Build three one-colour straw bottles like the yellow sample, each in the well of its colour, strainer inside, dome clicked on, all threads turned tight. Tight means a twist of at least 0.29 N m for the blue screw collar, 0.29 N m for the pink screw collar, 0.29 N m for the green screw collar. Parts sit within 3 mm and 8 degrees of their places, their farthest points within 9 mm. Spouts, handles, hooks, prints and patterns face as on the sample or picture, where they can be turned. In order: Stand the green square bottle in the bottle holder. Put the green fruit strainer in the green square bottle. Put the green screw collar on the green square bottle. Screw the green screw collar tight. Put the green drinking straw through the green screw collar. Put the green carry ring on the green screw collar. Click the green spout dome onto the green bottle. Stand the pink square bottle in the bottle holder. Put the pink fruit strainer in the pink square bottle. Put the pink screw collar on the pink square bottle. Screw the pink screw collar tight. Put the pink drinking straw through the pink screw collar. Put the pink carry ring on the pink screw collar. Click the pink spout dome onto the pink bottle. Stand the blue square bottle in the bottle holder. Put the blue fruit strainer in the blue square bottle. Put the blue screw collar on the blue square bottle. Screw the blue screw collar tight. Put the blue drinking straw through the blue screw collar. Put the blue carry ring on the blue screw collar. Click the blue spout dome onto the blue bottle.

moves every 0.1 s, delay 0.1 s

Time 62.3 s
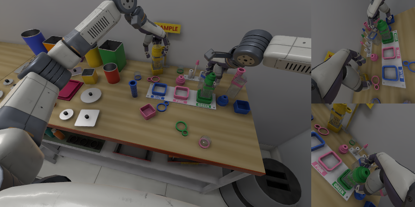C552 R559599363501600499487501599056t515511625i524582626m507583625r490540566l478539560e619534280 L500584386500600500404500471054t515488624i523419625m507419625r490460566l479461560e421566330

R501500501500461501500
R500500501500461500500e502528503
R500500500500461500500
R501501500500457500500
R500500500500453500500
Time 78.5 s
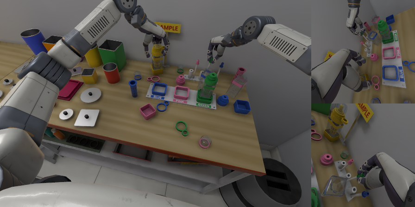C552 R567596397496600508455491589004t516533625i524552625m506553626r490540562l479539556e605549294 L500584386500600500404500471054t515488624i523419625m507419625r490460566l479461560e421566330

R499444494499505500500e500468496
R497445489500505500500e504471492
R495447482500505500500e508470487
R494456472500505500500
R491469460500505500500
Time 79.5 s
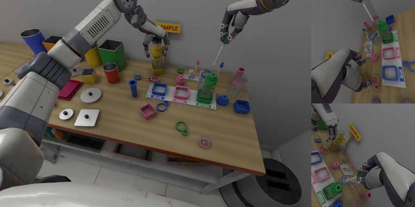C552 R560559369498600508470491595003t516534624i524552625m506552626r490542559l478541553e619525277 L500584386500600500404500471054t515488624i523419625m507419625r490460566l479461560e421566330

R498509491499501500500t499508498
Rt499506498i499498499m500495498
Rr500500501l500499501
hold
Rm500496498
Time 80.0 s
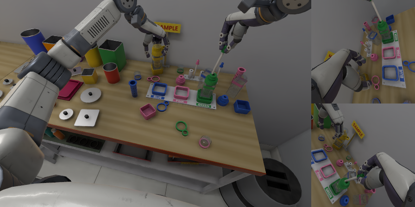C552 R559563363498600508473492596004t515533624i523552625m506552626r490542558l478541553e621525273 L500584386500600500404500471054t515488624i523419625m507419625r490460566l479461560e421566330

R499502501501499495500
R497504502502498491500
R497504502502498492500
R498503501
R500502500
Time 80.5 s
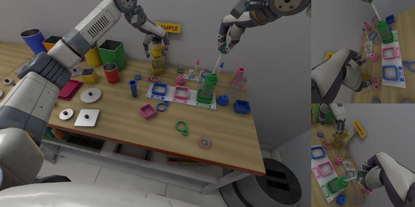C552 R559564364506599510470492595004t515533624i523552625m506552626r490542559l478540553e620524275 L500584386500600500404500471054t515488624i523419625m507419625r490460566l479461560e422566330

hold
hold
hold
R500502500
R501504500
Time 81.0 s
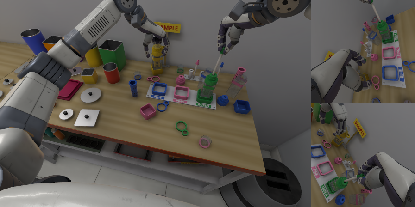C552 R559565364506599510470492595004t515533624i523552625m506552626r490542559l478540553e619524275 L500584386500600500404500471054t515488624i523419625m507419625r490460566l479461560e422566330

R502507500
R501508500
hold
Rt499508498i500499500m500495498l501500500
Rt499509498
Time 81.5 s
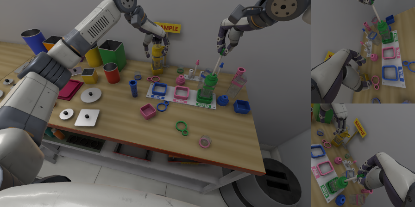C552 R559566364506599511470491595004t515533624i523552625m506552625r490542559l478540553e620525275 L500583386500600500404500471054t515488624i523419625m507419625r490460566l479461560e422566330

Rr500500499l501501499
Ri500498499m499495498
R501510500t499514496i499496499m499493497
R501517501t500520493i498493497m499490495
R501520501t500521492m499489495r500501499l500500499
Rt502521493i498492496m499490496r500501498
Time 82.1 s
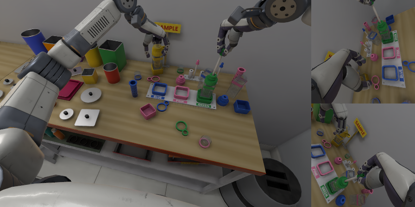C552 R559567364506599511470491595002t515534624i523551625m507551624r490542558l479541553e620526275 L500583386500600500404500471054t515488624i523419625m507419625r490460566l479461560e422566330

hold
R502516501
hold
R502518501t501522492l500501499
R501526501i497491497m498490496
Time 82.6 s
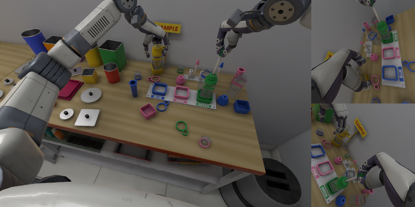C552 R559567364506599512470490595002t516534624i524551625m507551624r490543556l478541551e620526276 L500583386500600501404500471054t515488624i523419625m507419625r490460566l479461560e422566330

R502537501
R502549501t501522492i497491496e503515503
R503556501
R503554501
R504550501
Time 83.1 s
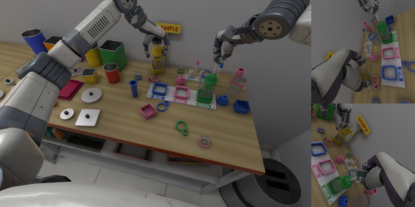C552 R558577365506599512470490595001t517535624i523552625m506550624r490543556l478542551e621530277 L500583386500600501404500471054t515488624i523419625m507419625r490460566l479461560e422566331

R503546501
R503545500
R502537500
hold
hold
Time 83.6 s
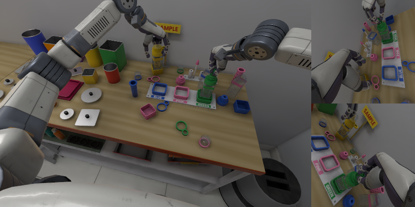C552 R559589365506599512470490595001t517534624i523552625m505550623r490543556l478542551e622536278 L500583386500600501404500471054t515488624i523419625m507419625r490460566l479461560e422566331

hold
R502511501
R502504501e499496500
R501502501
hold
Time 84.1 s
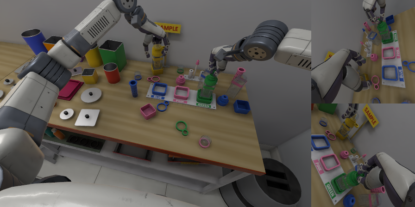C552 R559590364506599511470492595001t517534624i523552625m506550624r490543556l478542551e622535277 L500584386500600500404500471054t515488624i523419625m507419625r490460566l479461560e422566330

hold
R501502500t500517494i499492497m500493496
R501501501t500506499i500497499m500497499
R501499500t500499500i500501500m500501500
R500496500t500497500i500503500m500503500
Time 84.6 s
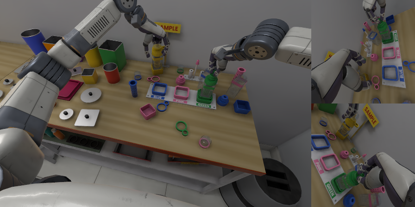C552 R559589364506599510470492595002t518534625i524552625m506550625r490543556l478542551e621534277 L500584386500600500404500471054t515488624i523419625m507419625r490460566l479461560e422566330

R497489499500502500500t499495500i500505500m500505500
R492484497500505500500t498484499i500520500m499518499r500498503l500498503
R481493492499510500500t498474499i500530500m500529500r500497504
R471508487498516501500t499480500i500526500m500524501r500500505l501498506
R467519484498519501500t499489500m501517501r500499503l500500504
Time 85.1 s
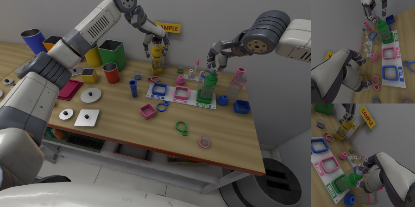C552 R555585362507599509477493597038t516518624i524572626m505569625r490541559l478540553e619532278 L500584386500600500404500471054t515488624i523419625m507419625r490460566l479461560e421566330

R469523482499519501500r500500502l500500502
R472524479499519502500r500500502l500500502e478502521
R474524477499519502500r500500502e477504521
R476525475499520502500r500500502e476506521
R478526474499520502500t500501500r500500502l501500501e474509521
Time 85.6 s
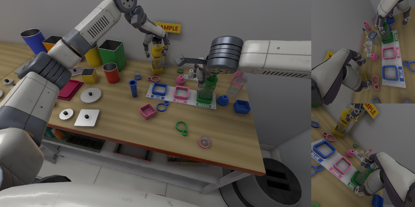C552 R540596352506600504510495599064t515507624i524586626m506586626r490541563l478540558e609532289 L500584386500600500404500471054t515488624i523419625m507419625r490460566l479461560e421566330

R481525473499520502500r500500502
R483525471498519502500
R485526469499519502500r500499501l500499501
R487527469499519502500
R490527470499519502500e479520513
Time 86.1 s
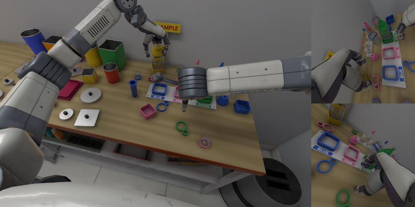C552 R531609337504600501544498590064t515507624i524586626m506586626r490541566l479539559e597539298 L500583386500600500404500471054t515488624i523419625m507419625r490460566l479461560e422566330

R492528470499519502500e482521511
R495525477500516502500
R497521485500512502500
R500512493500507501500
hold
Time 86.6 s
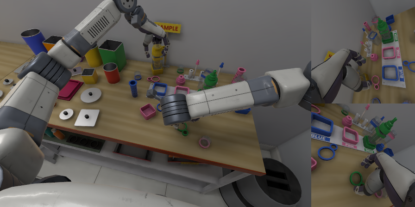C552 R527622325500600500568500573064t515507624i524586626m506586626r490540566l479539560e589550303 L500584386500600500404500471054t515488624i523419625m507419625r490460566l479461560e422566330

hold
hold
R500508500500499500500t500505500i500496500m500495500
R500515500500498500500
R500515500t500505500i500495500m500495500
R499509501t500501500i500499500m500499500
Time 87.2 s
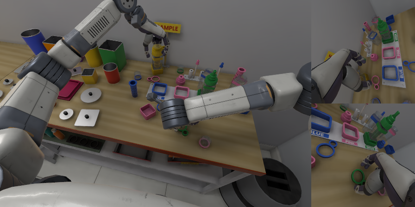C552 R527626324500600500569500573057t515511624i524583626m506583626r490540566l479539560e588553303 L500584386500600500404500471054t515488624i523419625m507419625r490460566l479461560e422566330

R499505500t500505500i500498500m500497499r500500499l500500499
R500503500t500502500i500498500m500498500r499500500l501500500
Rt500503500i500497500m500497500
R501501500t499500500i500499500m500500501r500500501
Rt500499500m500501500
Rt500499500m500501500
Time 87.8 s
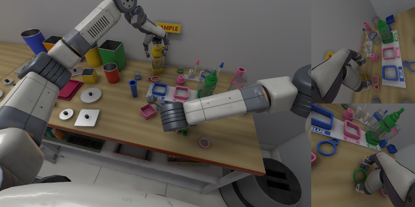C552 R527628324500600500568500573049t515515624i524579626m506579625r490540566l479539560e588555303 L500584386500600500404500471054t515488624i523419625m507419625r490460566l479461560e422566330

hold
Rt500505500i500495500m500495500
hold
Ri500495500m500495500
Rt500505500i500494500m500495500
Rt500499500i500494500m500500499
Rt500503500i500499500m500499500
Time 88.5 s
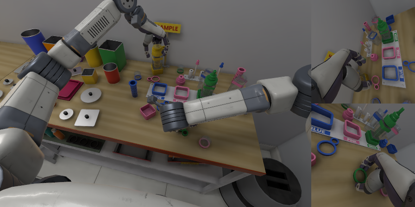C552 R527628324500600500568500573042t515517625i524574626m506574626r490540566l479539560e588555303 L500584386500600500404500471054t515488624i523419625m507419625r490460566l479461560e422566330

Rt500508499i500498499m500497499r500501498l500501498
Rt501511498i499497499m500496499r500500497l500500497
R500497500500498500500r500500497
R500488500500496499500i499495499m500495499r500500497l501500497
R501481502500491500500r500500497e507481497 Le500500500
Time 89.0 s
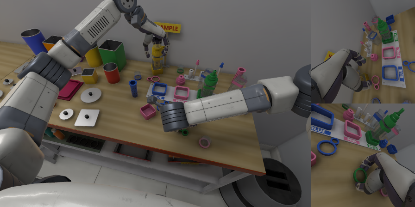C552 R527628324500600500567500574041t515518624i523574625m506574625r490540563l479539557e588554303 L500584386500600500404500471054t515488624i523419625m507419625r490460566l479461560e422566330

R503479504500486500500r500500497l501501498
R505479505500482500500r500500497l500500498
R506480507500480500500
R507482508500480500500r500501497l500500498
R507482509500480500500
